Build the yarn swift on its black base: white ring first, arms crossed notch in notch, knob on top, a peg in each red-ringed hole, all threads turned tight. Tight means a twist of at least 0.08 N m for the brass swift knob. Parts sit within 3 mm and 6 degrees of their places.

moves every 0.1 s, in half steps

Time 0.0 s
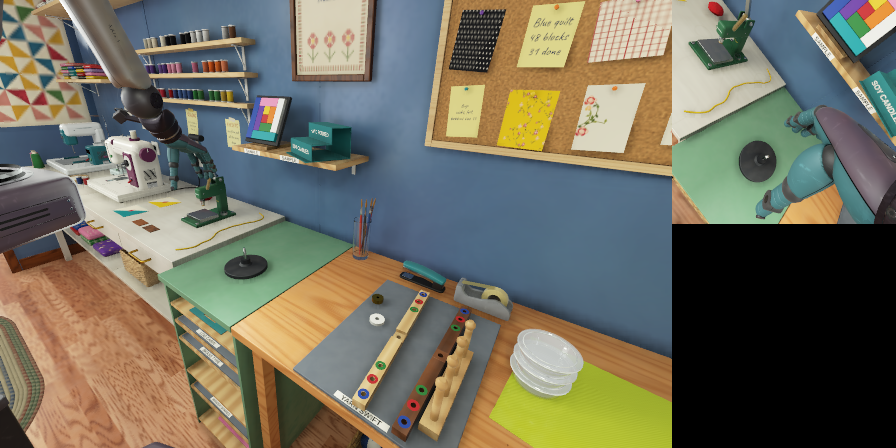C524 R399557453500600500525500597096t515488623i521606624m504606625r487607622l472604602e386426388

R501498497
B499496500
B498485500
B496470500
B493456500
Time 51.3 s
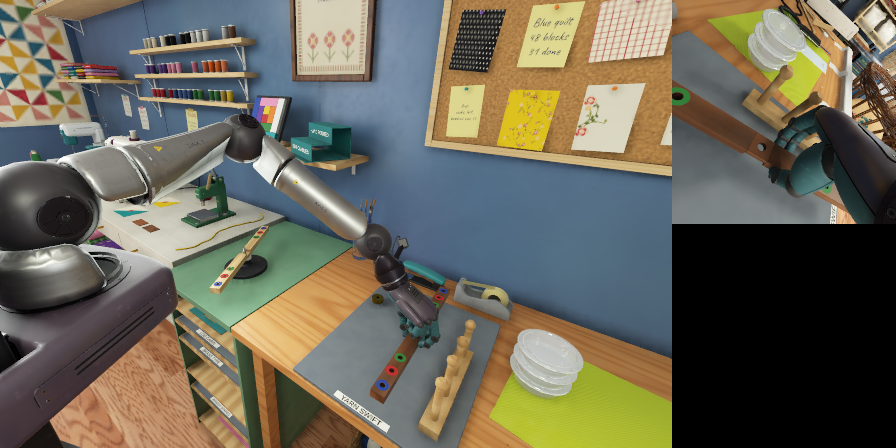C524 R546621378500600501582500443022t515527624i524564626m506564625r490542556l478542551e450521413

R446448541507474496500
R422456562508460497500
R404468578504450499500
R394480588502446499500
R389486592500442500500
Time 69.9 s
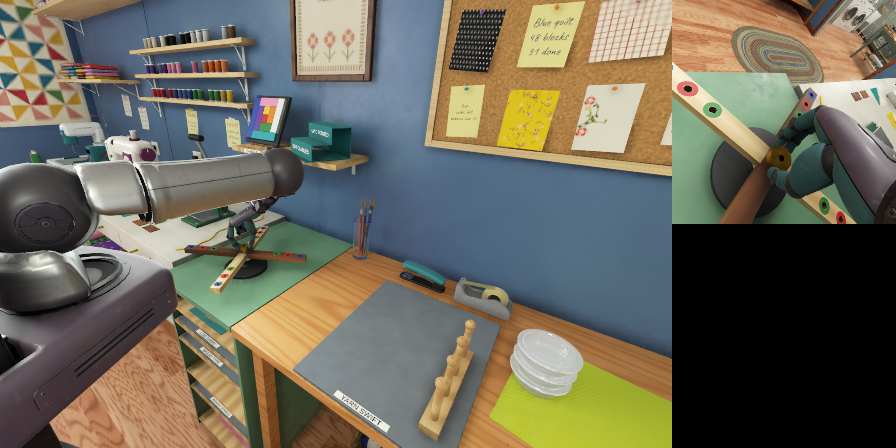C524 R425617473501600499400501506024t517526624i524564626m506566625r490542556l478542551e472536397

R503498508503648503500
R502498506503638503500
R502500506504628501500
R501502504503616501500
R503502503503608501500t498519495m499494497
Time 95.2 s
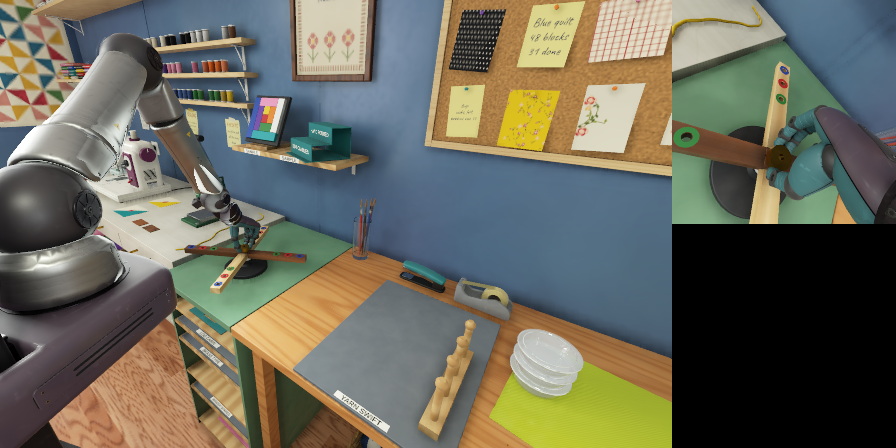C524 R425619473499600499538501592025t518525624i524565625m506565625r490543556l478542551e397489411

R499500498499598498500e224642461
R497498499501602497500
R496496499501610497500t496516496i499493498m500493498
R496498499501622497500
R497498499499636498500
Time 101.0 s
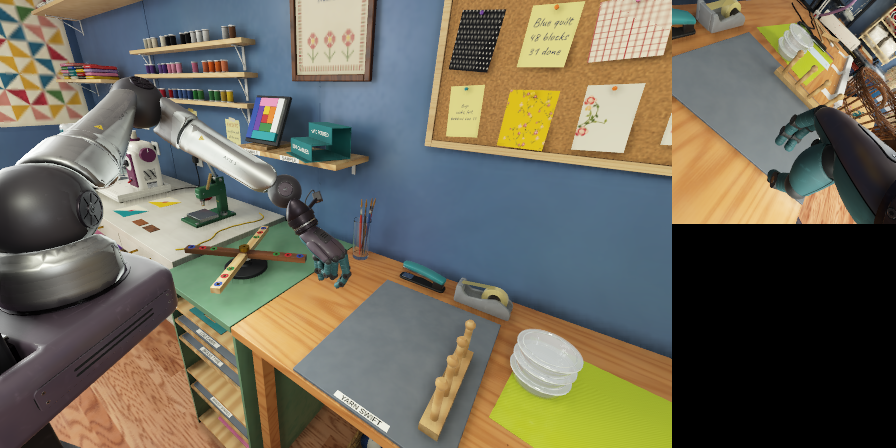C524 R500603403499600500590501457033t515523625i524570625m506571626r490540566l478539560e400504418

R616492392500468500500
R609490396499470498500
R602490403501472497500
R596488409501472497500
R596486409501472497500
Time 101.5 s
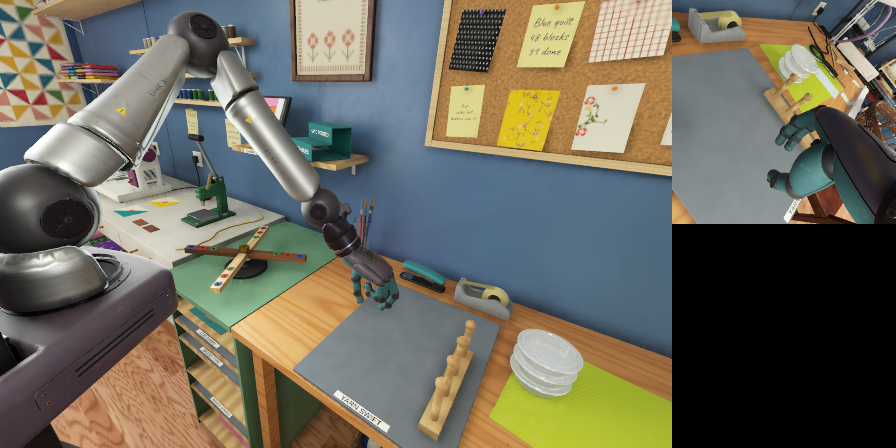C524 R523602382499600500597501478033t515523625i524570625m506571626r490540566l478539560e443480396

R598486408501472497500
R601488403501472497500e619474325
R604488400502470499500
R604492400502472499500
R595494405502474499500
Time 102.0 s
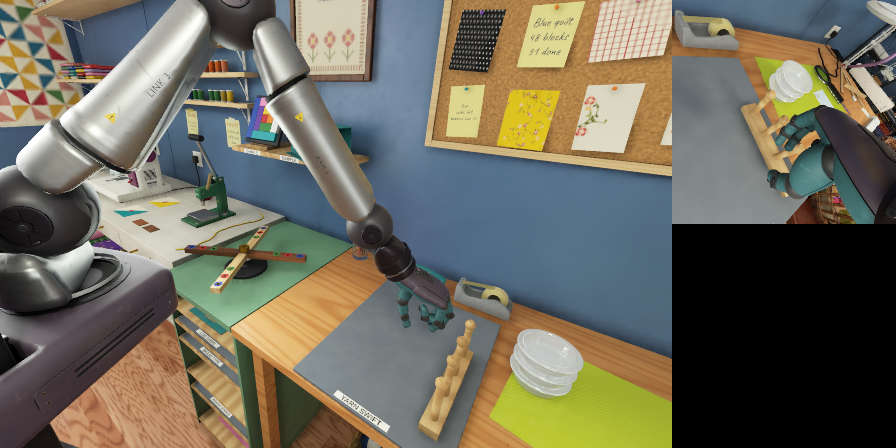C524 R544600363499600500600501499033t515523625i524570625m506571626r490540566l478539560e468474359

R575502422501480497500
R553508442501486497500
R527508468
R510504486500496500500
R501500496
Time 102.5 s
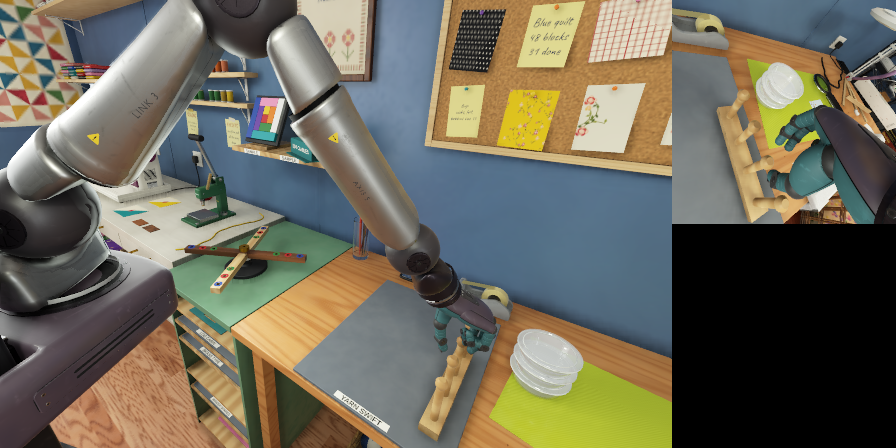C524 R556601352500600500600500510033t515523625i524570625m506571626r490540566l478539560e476478340

hold
hold
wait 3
R494500502
hold
hold
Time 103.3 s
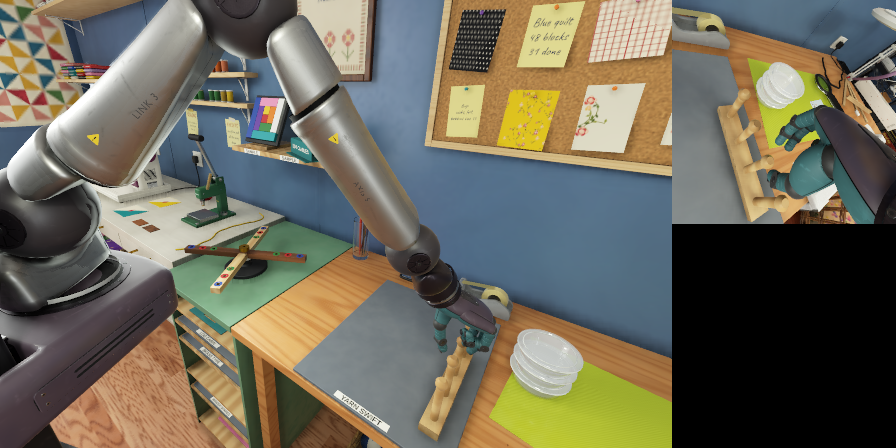C524 R555601352500600500600500510033t515523625i524570625m506571626r490540566l478539560e476478339

hold
R497514499
R499530498
R499546498
R500550500
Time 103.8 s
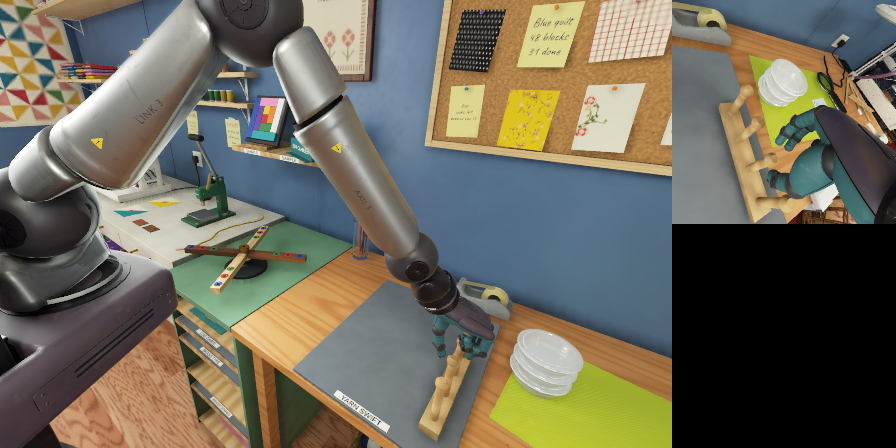C524 R555605351500600500600500510033t515523625i524570625m506571626r490540566l478539560e478481339

R498548501
R498542501
R496530499
hold
hold
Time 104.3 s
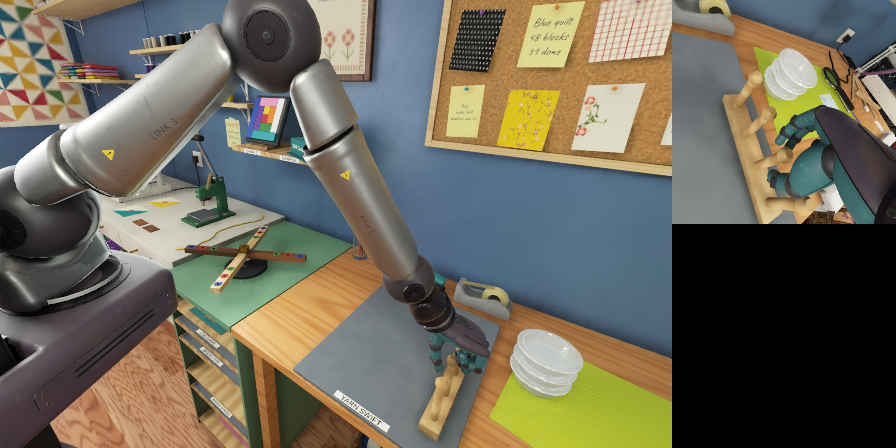C524 R555613352500600500600500510033t515523625i524570625m506571626r490540566l478539560e482487339

Rt500506500i500495500m500494500
hold
Rt500506500i500495500m500494500
Rt500505500i500495500m500494500
Rt500505500i500495500m500494500
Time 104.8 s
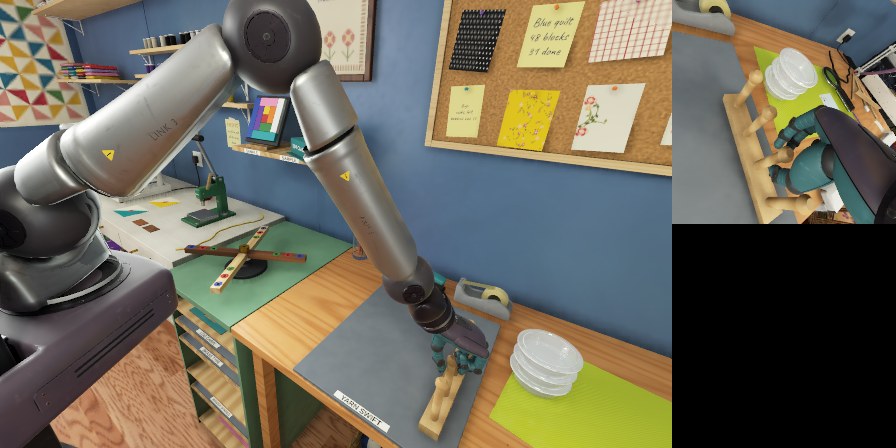C524 R555614352500600500600500510020t515529625i524565626m506564626r490540566l478539560e482487339

Rt500505500i500494500m500494500
Rt500505500i500494500m500494500
Rt500505500i500494500m500494500
Rt500503499i500498499m500499499
Rt500508497i499497498m500498498r500500499l501500499
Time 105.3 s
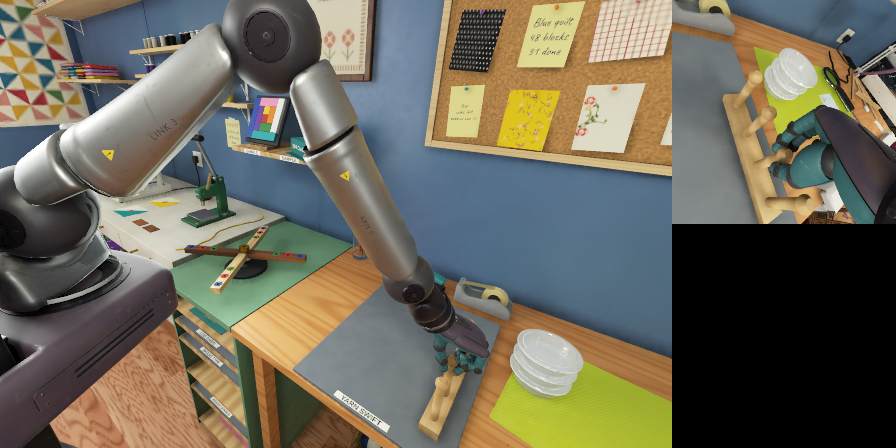C524 R555613352500600500600500510008t515534625i524558626m506556626r490540566l478539560e482487339

Rt501512496i499496498m500496497r500500497l501500497
Rt501512496i499494498m500494497
R498496501r500500497l501500497
R498484501i498494498r500500497
R498468501r500500497l500500498
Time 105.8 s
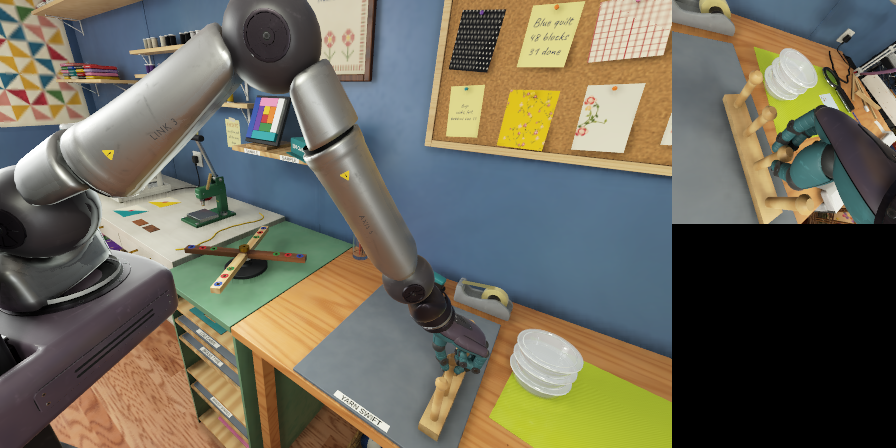C524 R555613352500600500600500510006t515536624i524558625m506556625r490540562l480539556e482486339

R497452499
R497444499r500500497l500500498
R499440498
R500444500r500501497l500501498
R498460501
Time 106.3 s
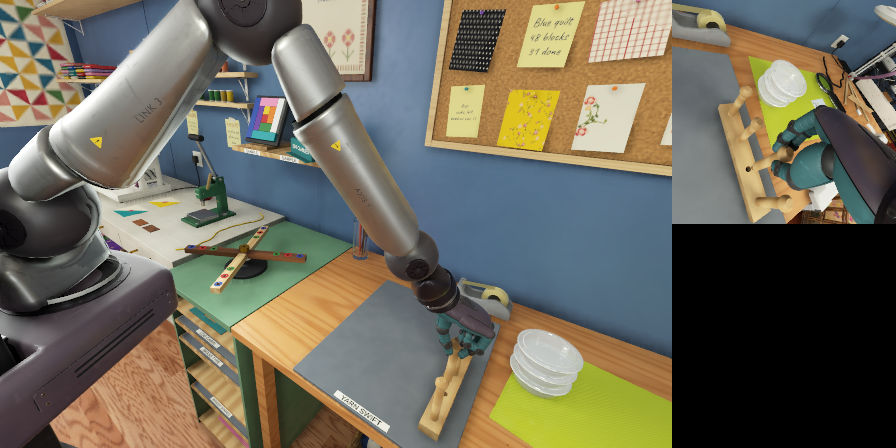C524 R555602352500600500600500510007t515536624i524558625m506556625r491540558l479540553e477479339

hold
R497492499r499501499l500501499
hold
hold
Ri499493498r500502499l500501499
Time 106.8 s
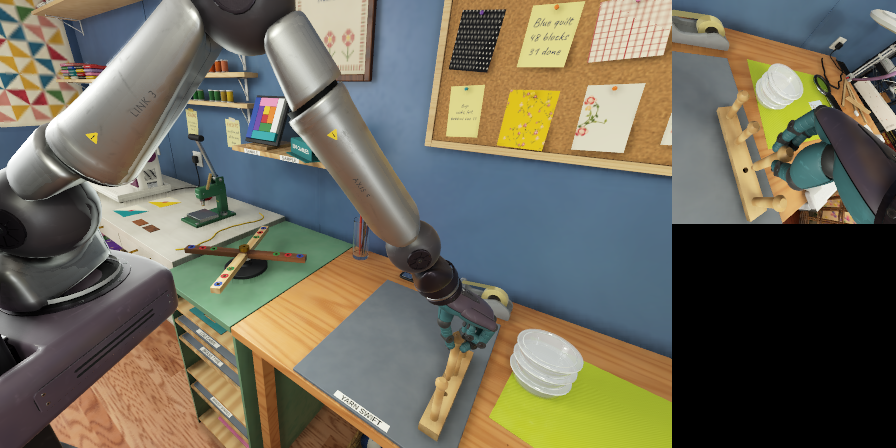C524 R555600352500600500600500510007t515536624i524558625m506556625r490541556l478541551e475478339

R494498502
R478498516500494500500
R454496532500488500500
R425496554497482499500
R404494572497476499500
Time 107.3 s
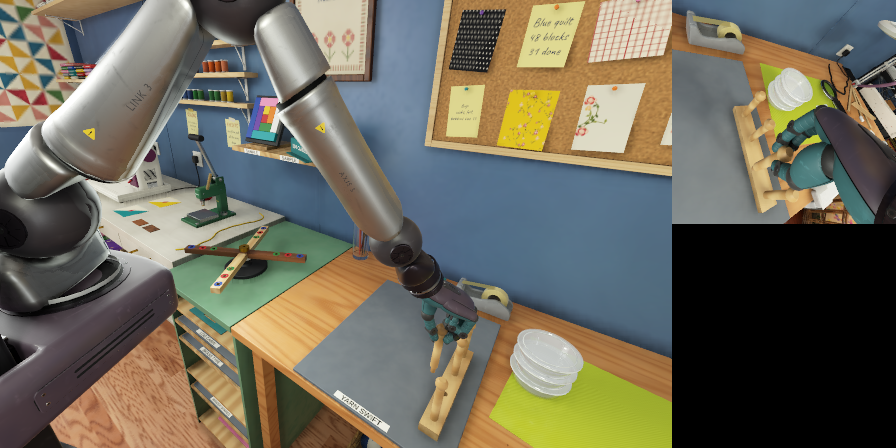C524 R547599357500600499599500517006t515536624i524558626m506556625r490543556l478542551e473475340

R389494583499472498500
R382494588500470500500
R378494589500468500500
R378494589498468501500
R379494591500468500500
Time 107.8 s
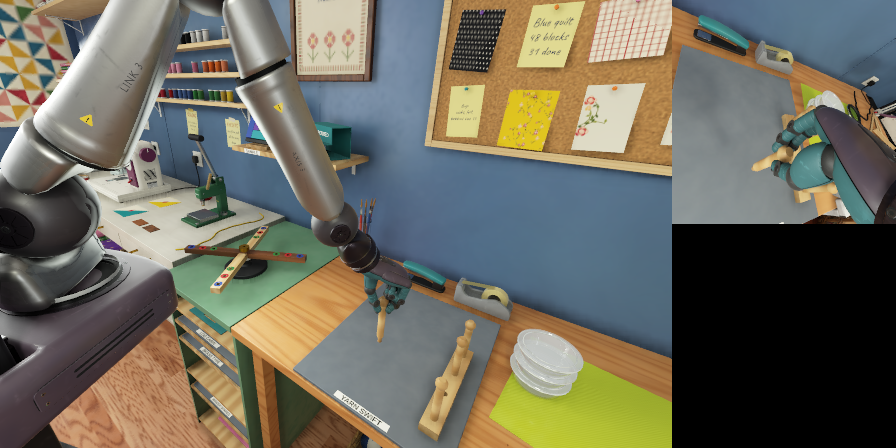C524 R523598376501600499592500538006t515536624i524558626m506556625r490543556l478542551e465468346

R379494591500468500500
R378494589500468500500
R378494589500468500500
R378494589500468500500
R378496589500468500500
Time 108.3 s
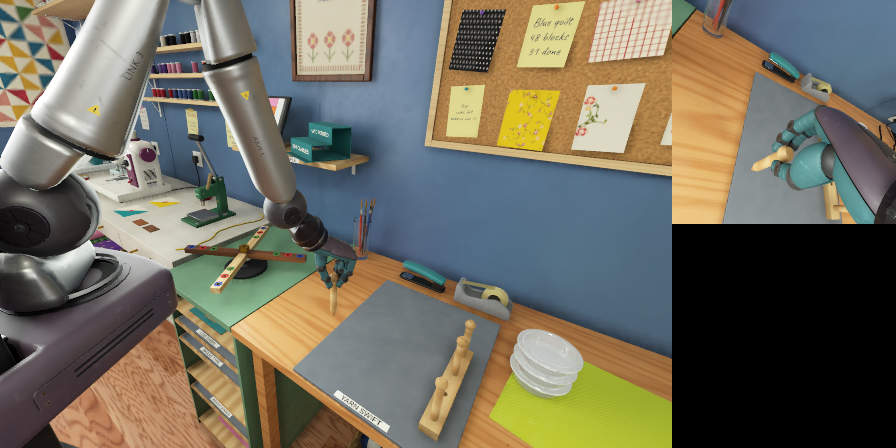C524 R497597395502600499581499559006t515536624i524558626m506556625r490543556l478542551e456463356

R378496589500468500500
R378494589500468500500t502511497m500495498
R378494589500470500500
R378494589500470500500e446494552
R378494589500468500500e445496550
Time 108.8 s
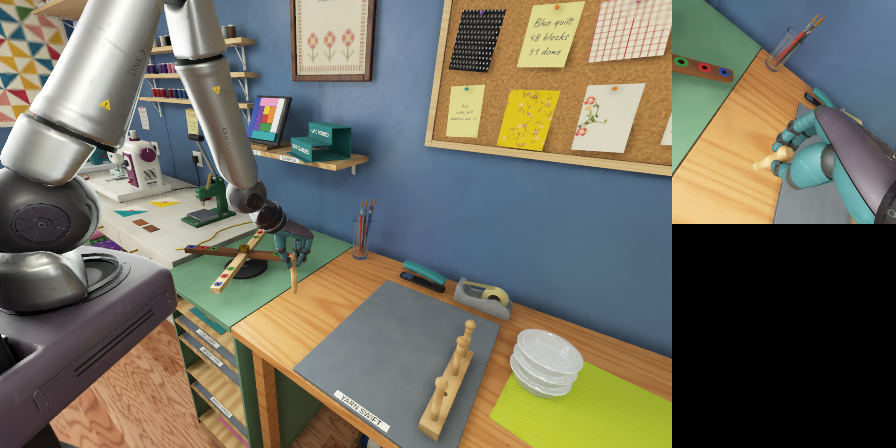C524 R472596415503600499566499575007t516536624i524558626m507556625r490543556l478542551e445461368

R380494588500468500500e442498549
R380494588499468498500e439500550
R380494588499468498500
R380494588500468500500
R379494587500468500500
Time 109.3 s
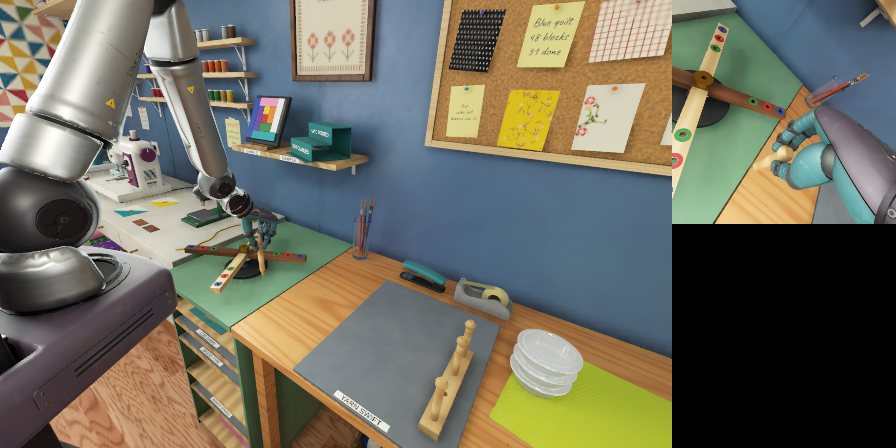C524 R446595434504600499546499589007t516536624i524558626m507556625r490543556l478542551e432461379

R379494587500470500500
R380494588500470500500
R380494588500468500500
R380494588502468499500
R380494588502468499500
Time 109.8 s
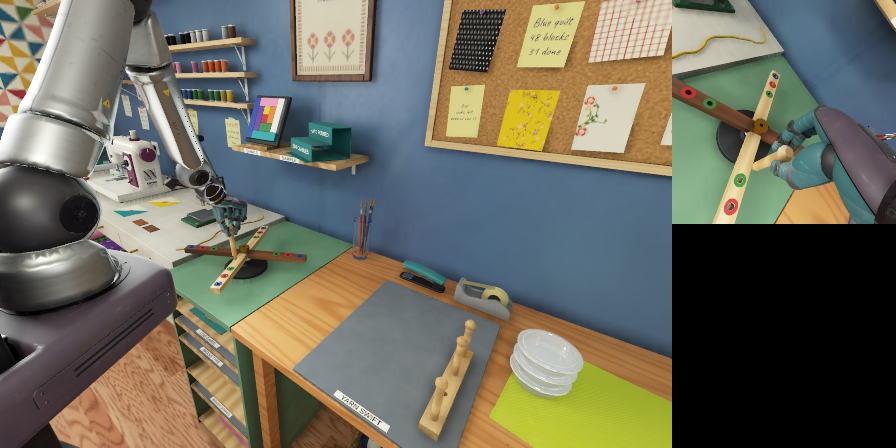C524 R421595453505600499525500597007t516536624i524558626m507556625r490543556l478542551e416463387

R380494588502468499500
R380492588502468499500
R381494586500470500500
R389498579500472500500
R401502571502474499500
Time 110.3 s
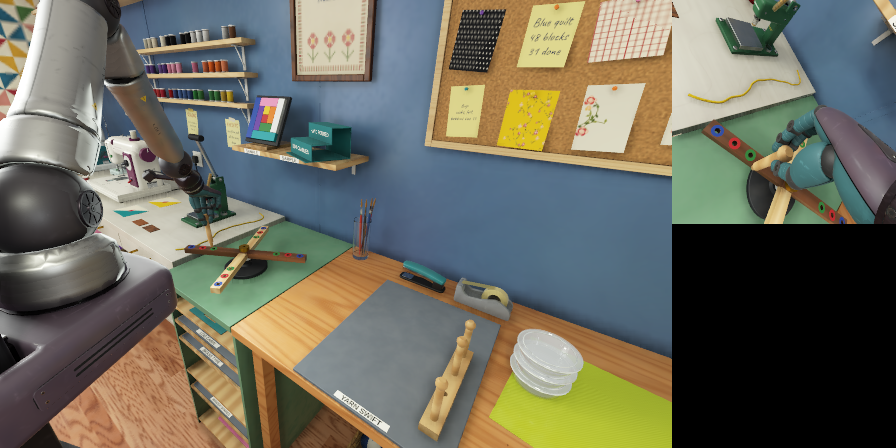C524 R396594471505600500503500600007t516536624i524558626m507556625r490543556l478542551e398469394

R425512554502480499500
R447520539502486499500
R469518521
R486508509
hold
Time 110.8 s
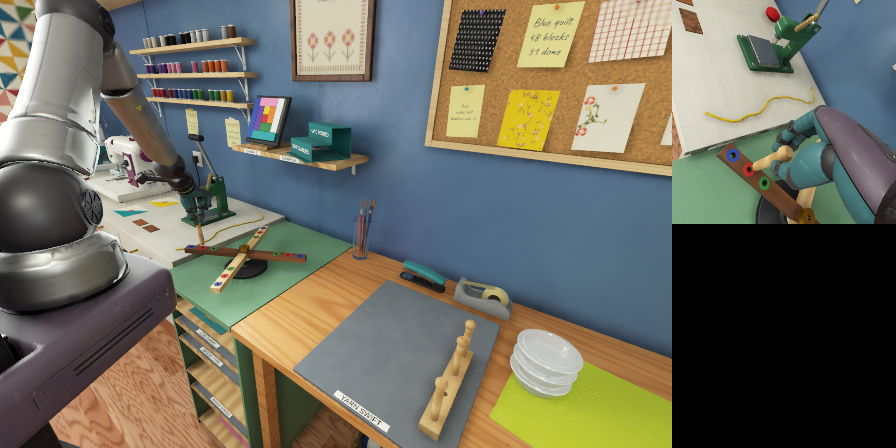C524 R387597478506600501495499600007t516536624i524558626m507556625r490543556l478542551e391474398

hold
hold
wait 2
R505498496
hold
hold
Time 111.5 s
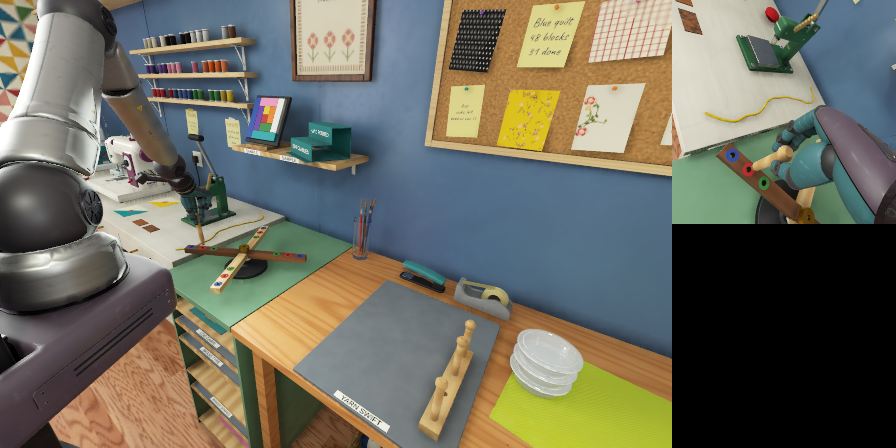C524 R387597478506600502495499600007t516536624i524558626m507556625r490543556l478542551e392474398

hold
R500498494
R497498491
R497502491
R497508492
R501516496
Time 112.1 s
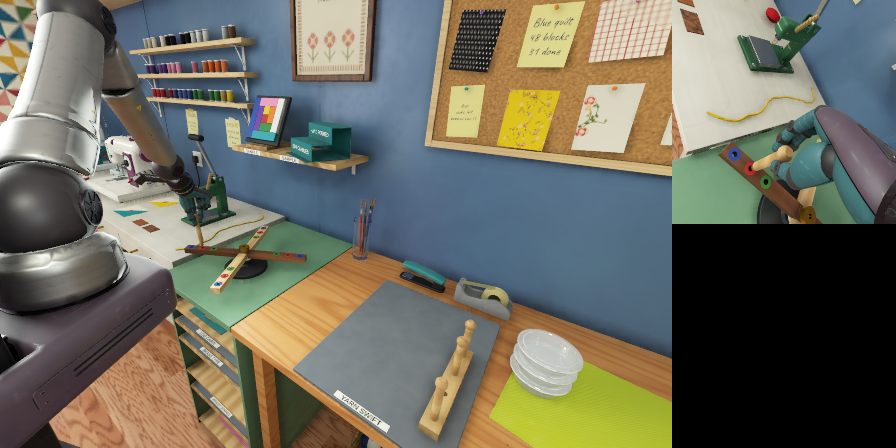C524 R387598477506600502495499600007t516536624i524558626m507556625r490543556l478542551e392474398

R501522497
R501524497
R501524497
R501516497
hold
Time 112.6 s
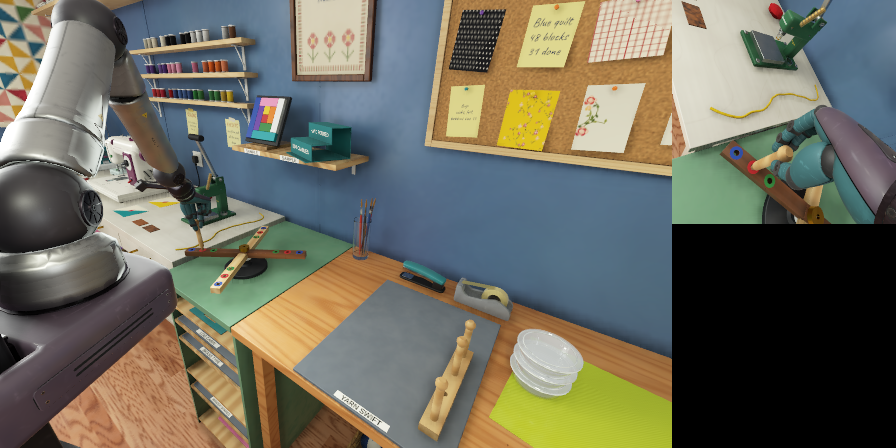C524 R387603477506600501495499600007t516536624i524558626m507556625r490543556l478542551e394477401

hold
hold
R501508497t502513496i498492497m499495498
R503514497t502516494i498490496m499494497
R503520497m499493497e523516518
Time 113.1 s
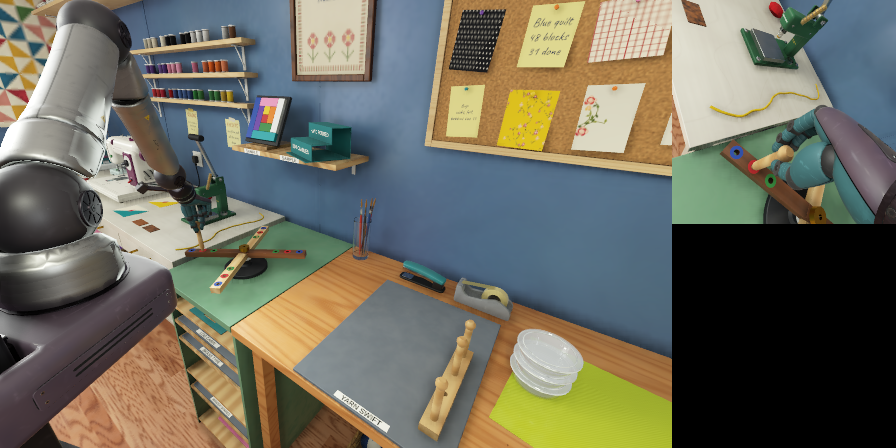C524 R387604477506600502495499600006t516537624i524558625m506556625r490543556l478542551e395478402

R502520499m500494497e523516518
R504516499e517512513
Re507508508
hold
hold
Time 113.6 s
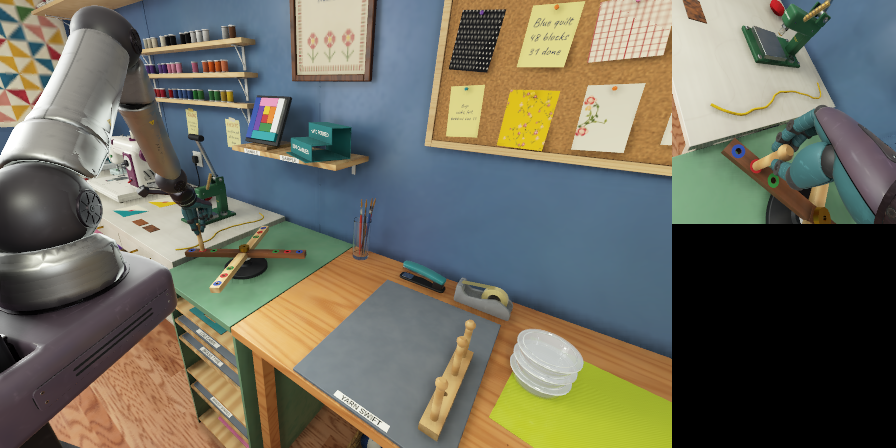C524 R387606477506600502495499600005t516537624i525558625m506555625r490543556l478542551e398479404

hold
R508490497500498506500
R513480496501498510500t502511496i498492497m500496498
R515478495501500510500t500504499i499497499m500499500
R509484497t500499500i500501500m500501500
Rt500497500i500503500m500503500
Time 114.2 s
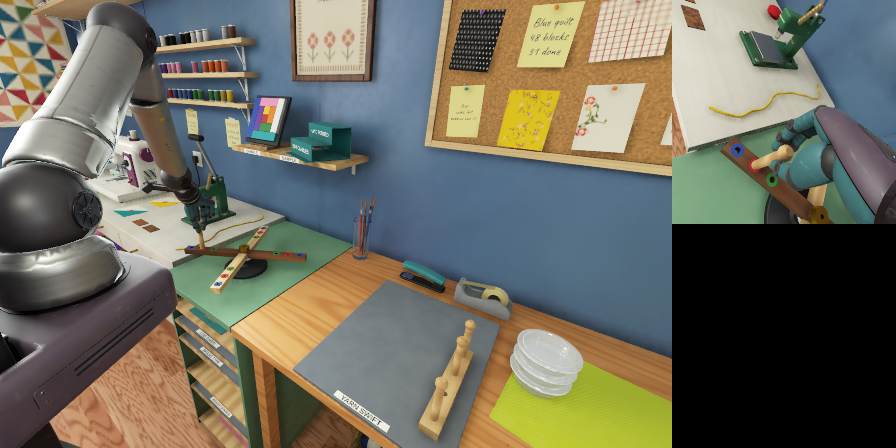C524 R389604477501600502494498600007t516536624i525560626m506556625r490543556l478542551e405478404

Rt500495500i500505500m500505500
Rt499488500i499511500m500514500r500498504l500498503
Rt499491500i499508500m500511500r500499504l500499503
Ri499504500r500498507l501498505
Rl501499503
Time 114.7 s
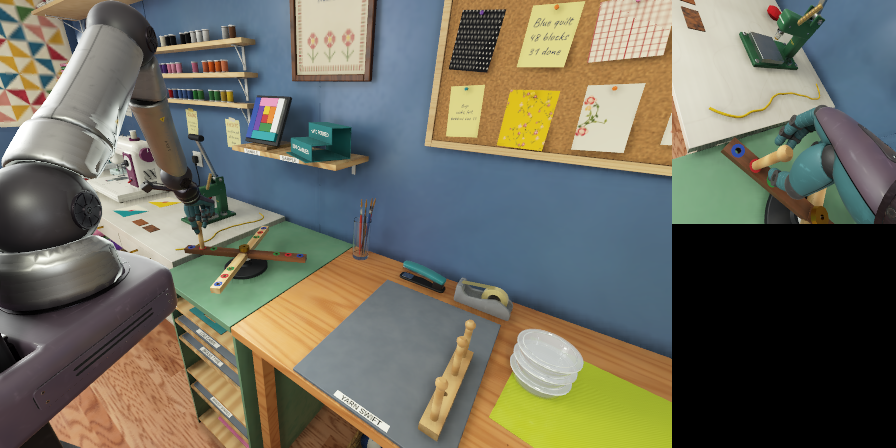C524 R388604477500600502494498600029t515525624i524570626m506569625r490542559l478541554e405478404

Rr500500503
R501494497r500500502l500500502
R501474497r500500502
R501452497r500500502l500500502
R501442497
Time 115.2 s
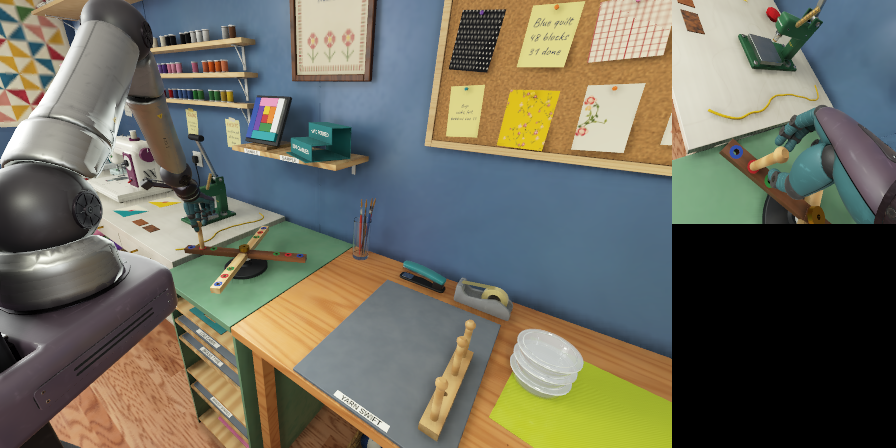C524 R388601477500600502494498600030t515524624i524570626m506570625r490540565l478540558e404475401

R505446496498500501500r500500501l500500501
R520462489496504501500
R539474479496508501500t500499500i500501500m500501500
R570484462498514501500l501499501
R596490447498520501500
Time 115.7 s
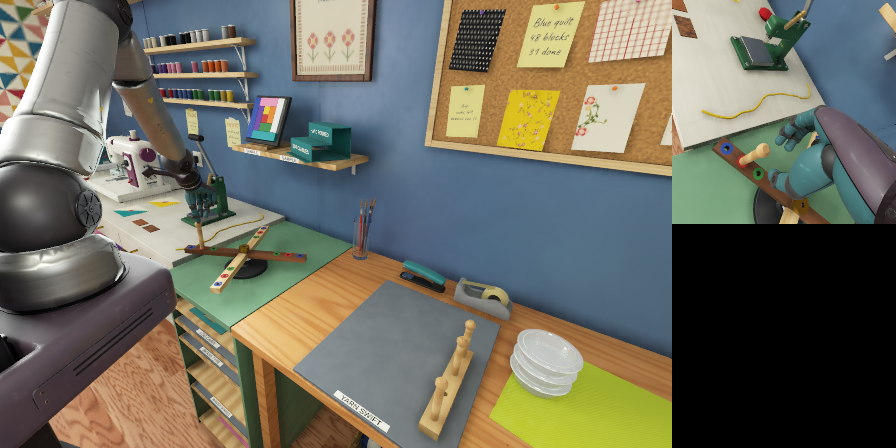C524 R392593475500600500497500600031t515524624i524570626m506570625r490540566l478540559e402469395

R618494436498524501500
R628498428500528500500
R635500424500528500500
R637500423500530500500
R637498423500530500500
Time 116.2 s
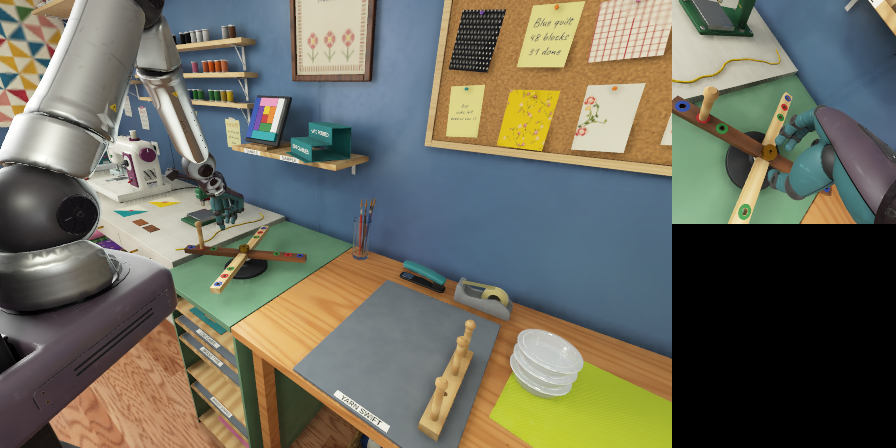C524 R420592460500600500518500598032t515523624i524570626m506571625r490540566l479539560e421464388

R637498423500530500500
R637500423500528500500
R637500423500528500500
R637500423500528500500
R637498423500530500500
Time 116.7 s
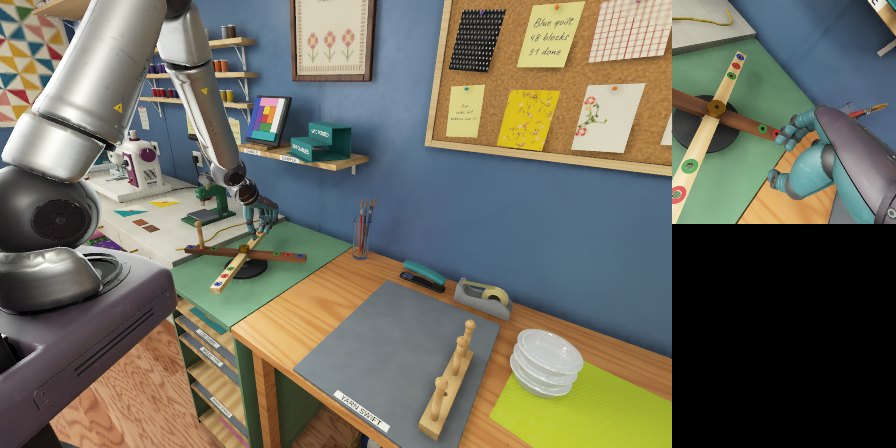C524 R446592446500600500536500593032t515523624i524570626m506571625r490540566l479539560e437462378

R637498423500530500500
R635500424500530500500
R635500424497530499500
R637500423497530499500
R637500423499530498500
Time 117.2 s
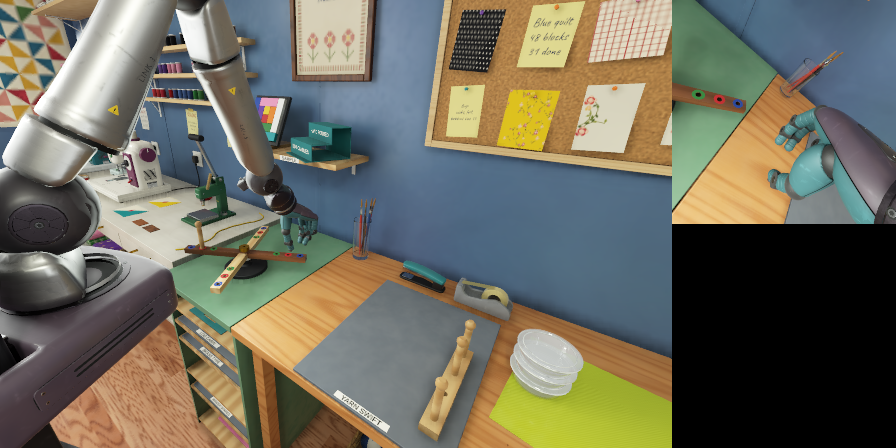C524 R478592429500600500558501582032t515523624i524570626m506571625r490540566l479539560e449462367

R637498423500530500500
R634498422500528500500
R635498424500528500500
R635500424500530500500
R635500424499530498500
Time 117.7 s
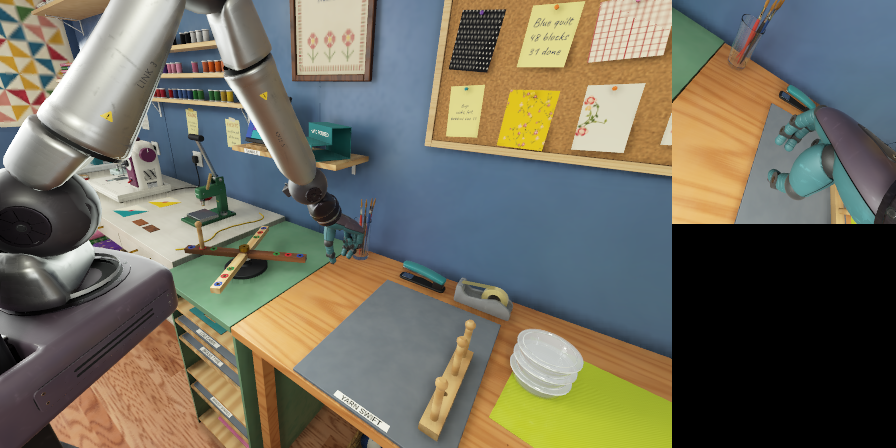C524 R507592413499600500574501568032t515523624i524570626m506571625r490540566l479539560e459465357

R635498424499530498500
R634498422499530498500
R634498422500530500500
R635498424500530500500
R635498424499528498500
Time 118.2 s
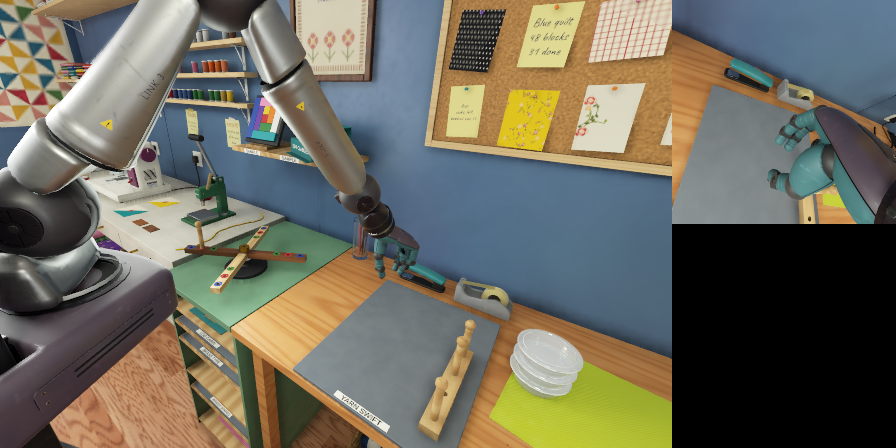C524 R535593397499600500587501550032t515523624i524570626m506571625r490540566l479539560e467471353

R635498424499528498500
R633500424501530497500e540548512
R629502425501530497500e542554518
R619512433499526498500
R601522443499522498500
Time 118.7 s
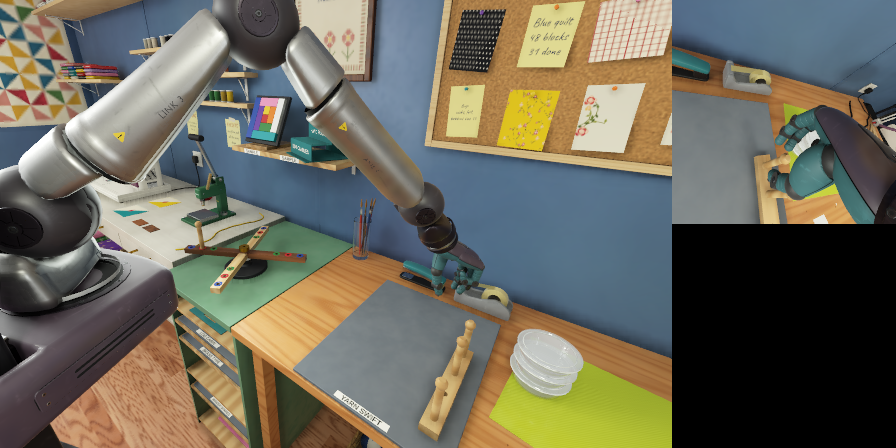C524 R564593382499600500595501531032t515523624i524570626m506571625r490540566l479539560e476481355

R573538459499516498500
R546544472499510498500
R520536485
hold
hold
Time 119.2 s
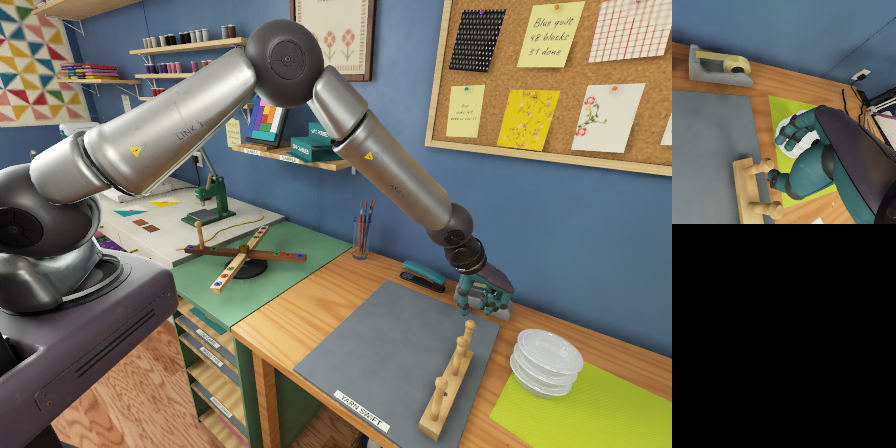C524 R574601376500600500597501524032t515523624i524570626m506571625r490540566l479539560e482491357

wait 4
R496498499
hold
hold
hold
R493512498502502499500
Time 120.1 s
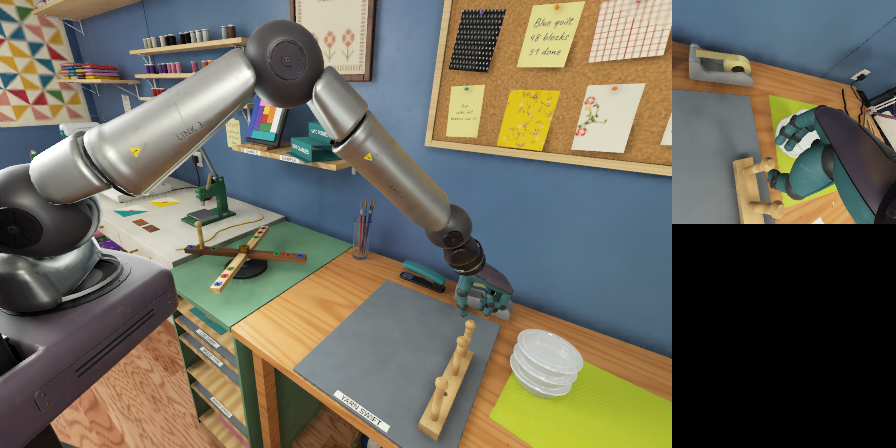C524 R574601376500600500597500524032t515523624i524570626m506571625r490540566l479539560e482491357

R490528495502504499500
R492544494
R494548496
R497548499
R497542499
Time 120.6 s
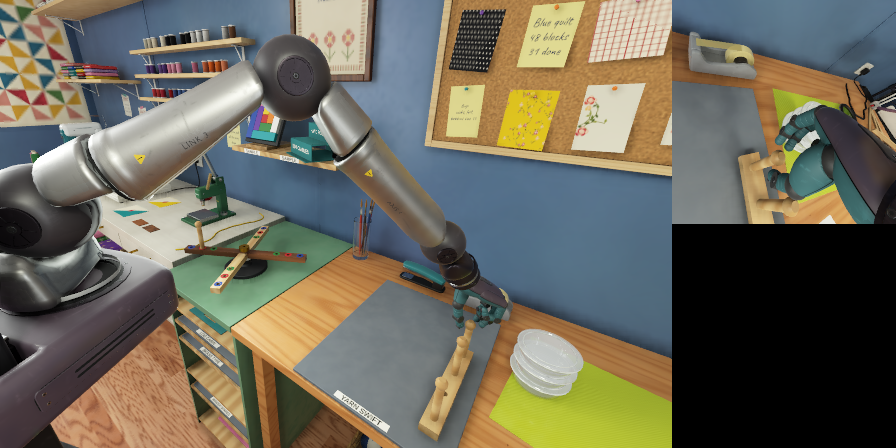C524 R573609376500600500598500522032t515523624i524570626m506571625r490540566l479539560e485496356

R497528499
R497514499
hold
Rt500505500i500494500m500495500
hold
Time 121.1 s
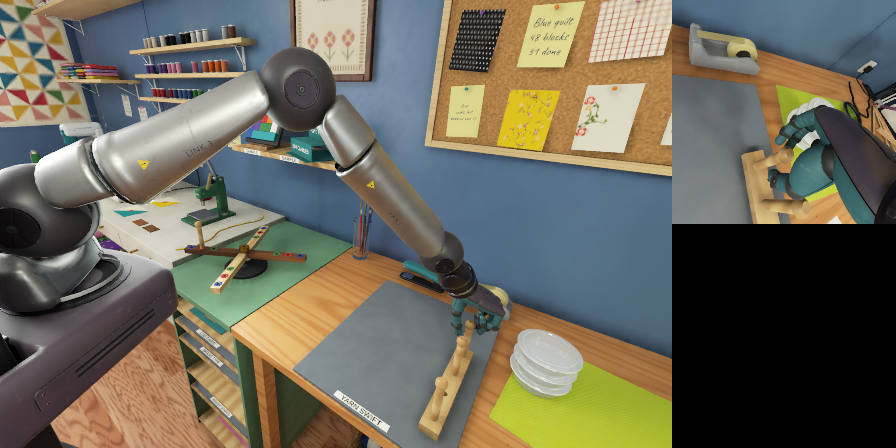C524 R573613376500600500598500522030t515524624i524569626m506569625r490540566l479539560e486498355

Ri500494500m500495500
Rt500504500i500494500m500495500
Ri500494500m500495500
Rt500504500i500494500m500495500
Rt500504500i500494499m500495500
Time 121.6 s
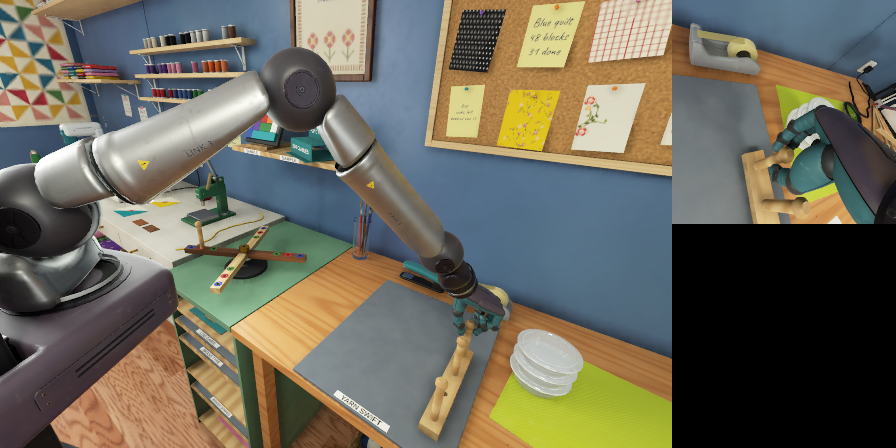C524 R573613376500600500598500522014t515531624i524559626m506561625r490540566l479539560e486498355

Rt500504500i500493499m500495500
Rt500504500i500494500m500495500
Rt500502500i499500500m500499500
Rt501507498i499499499m500498498r500500499l500501499
Rt501511496i498497498m500496497r500500497l500500497
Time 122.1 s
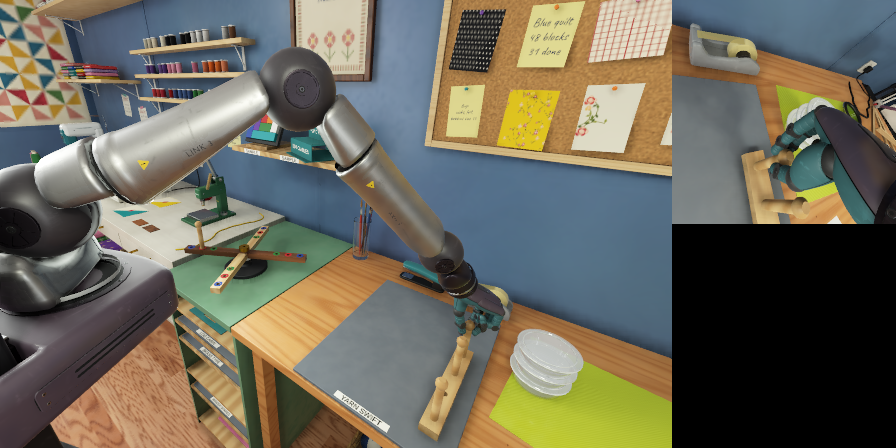C524 R573613376500600500598500522009t515532625i524555626m506558626r490540566l479539560e486498355

R497496499t501512496i499495498m500495497l501500497
R497484499t501510497r500500497l501500497
R497468499i499495498m499494498r500500497l501501497
R497452499r500500497
R497442499r500500497l500500498
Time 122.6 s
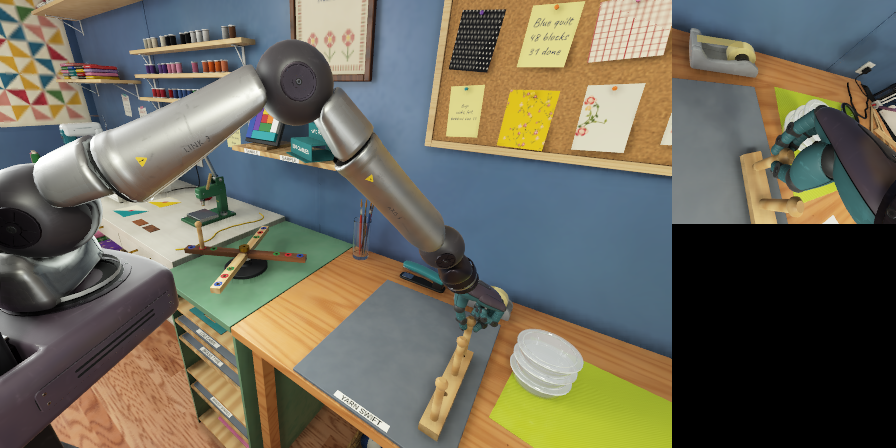C524 R573611376500600500598500522007t515535624i524554625m506558625r490540561l479540555e485496356

R499438498r500500497l500500498
R499442498
R497460499t500509497r500501498l500501498
R497478499
hold
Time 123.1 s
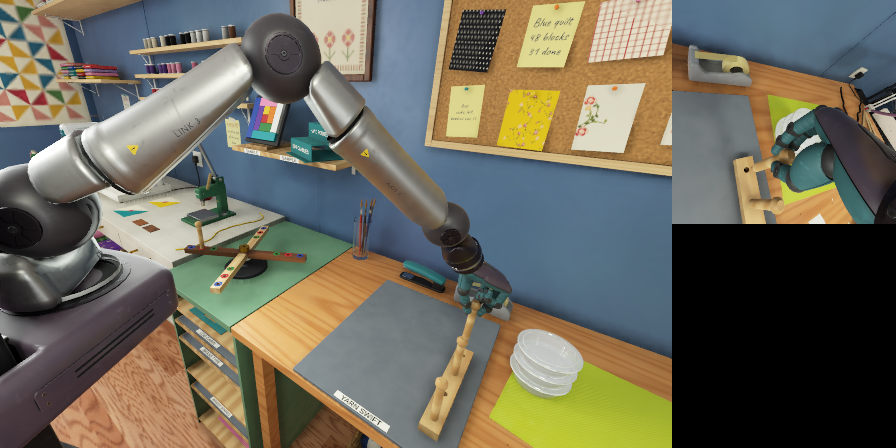C524 R573600376500600500598500522006t515535624i524554625m506557625r491541558l479541552e481490356

Rr499501499l500501499
hold
hold
R480496517500496500500r500501499
R458496537500490500500
R429494564500484500500
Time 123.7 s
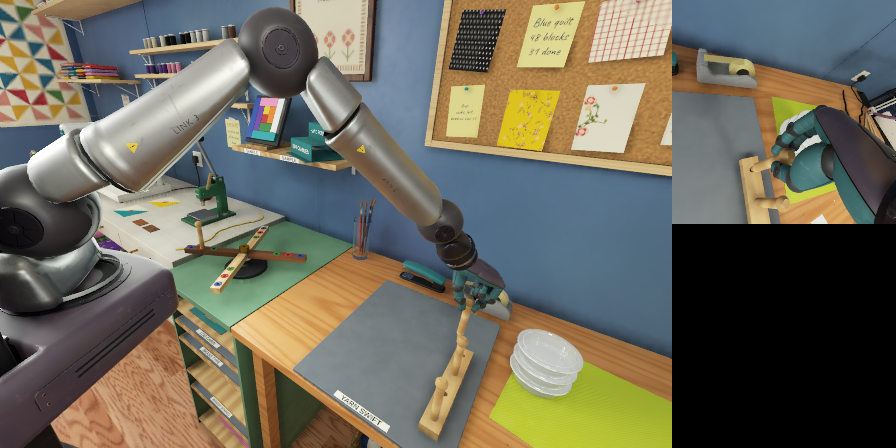C524 R571599378500600500597500524006t515535624i524554625m506557625r490542556l478542551e480488357

R410494583500480500500
R397492595500478500500
R392492599499476503500
R390494600499474503500
R389492602501474502500
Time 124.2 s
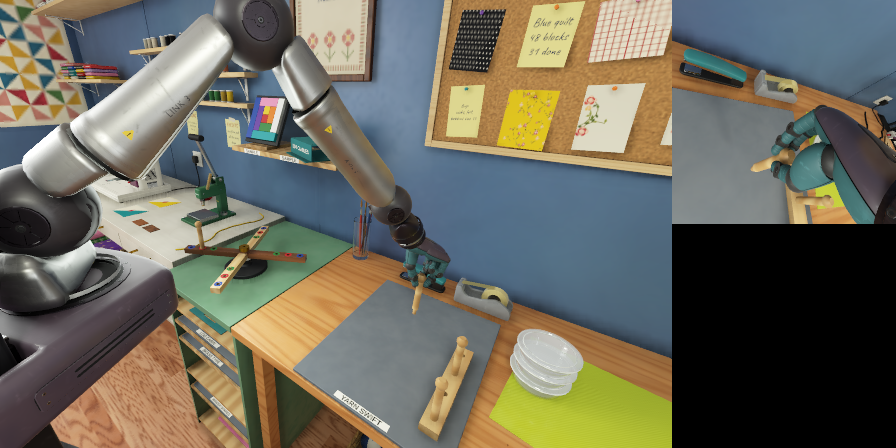C524 R548598399499600500591501541006t515535624i524554625m506557625r490542556l478541551e472480362

R389492602500474500500
R389492602500476500500
R389492602500476500500
R389494602501476502500
R389492602501474502500
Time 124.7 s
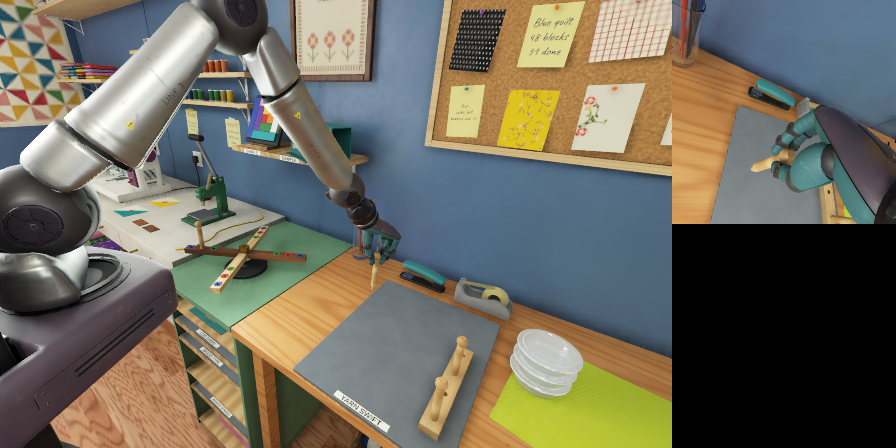C524 R527597419500600499583501555006t515535624i524554625m506557625r490542556l478541551e463475372

R388494601501474502500
R389492602500474500500
R388492601500476500500
R391492602500476500500
R391494602500476500500
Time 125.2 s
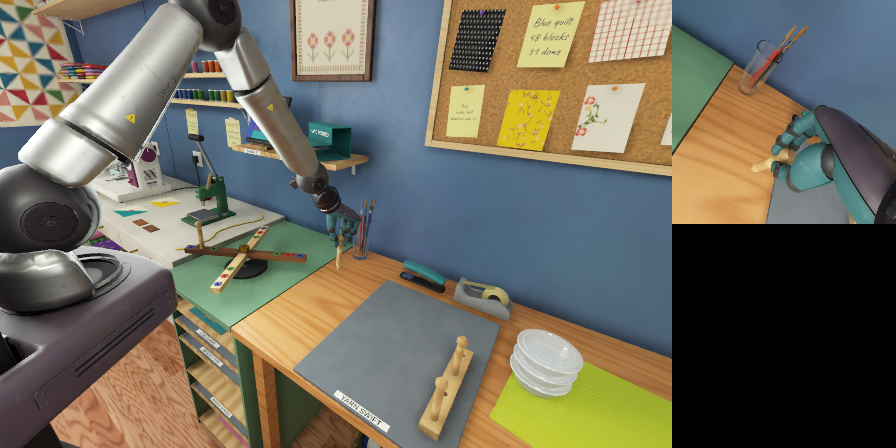C524 R502596443499600499571501571006t515535624i524554625m506557625r490542556l478541551e450473383

R391494602500474500500
R389494602498474501500
R390492600500476500500t499509498m500494497
R390492600500476500500
R390492600500476500500
